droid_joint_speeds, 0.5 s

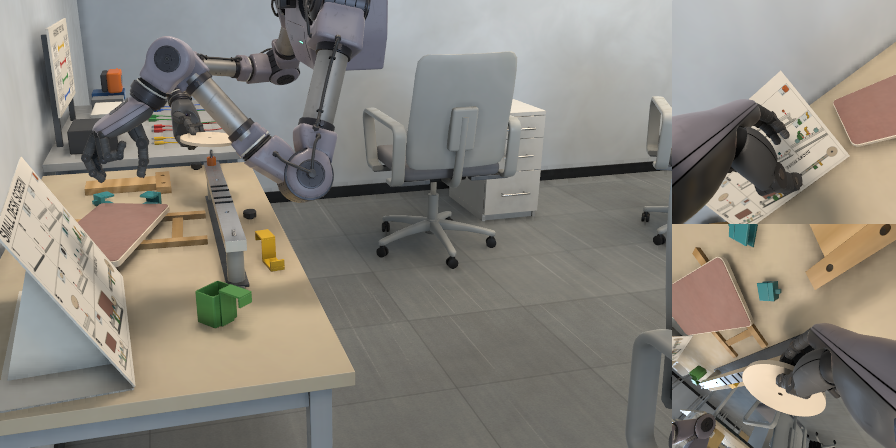R joints -8 53 117 103 -90 94, 321 -254 927, -32 95 -4, 11 -1 -99, 2, tips 14 46 123, 22 64 123, 5 63 125, -12 42 56, -28 40 51. L joints 12 21 130 20 -103 14, 469 331 992, 0 0 -100, -100 0 0, 52, tips 15 -13 124, 24 -80 125, 5 -81 126, -11 -40 66, -27 -37 60. Torso joints 447. Base. Camera 378 1628 1336, -21 -92 -34, -97 23 -1

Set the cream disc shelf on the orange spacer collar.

[0.01, -0.09, -0.05, -0.08, -0.06, -0.04, 1.00, 0.003, 0.000, 0.000, 0.000, 0.000, 0.000, 0.000, 0.000, 0.000, 0.000, 0.000, 0.000, 0.000, 0.000, 0.000, 0.00, 0.00, 0.00, 0.00, 0.00, 0.00, 0.45, 0.000, 0.000, 0.000, 0.000, 0.000, 0.000, 0.000, 0.000, 0.000, 0.000, 0.000, 0.000, 0.000, 0.000, 0.000, 0.000, 0.000, 0.000, 0.000]
